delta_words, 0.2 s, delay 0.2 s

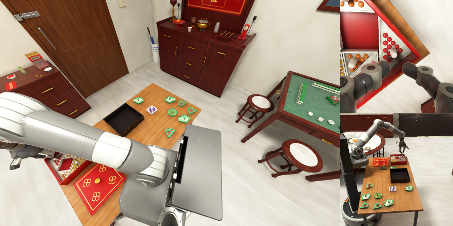R -746 702 200, -11 99 -1, -98 -11 -14, 17, tips 0 -21 176, 30 120 162, 0 19 178, -30 120 162. Base. Head -76 53. Camera 812, 0 80 60, 100 0 0

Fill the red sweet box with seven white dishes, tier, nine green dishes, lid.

R away 1t500500500i500505496m500499500r500505496 B474501453
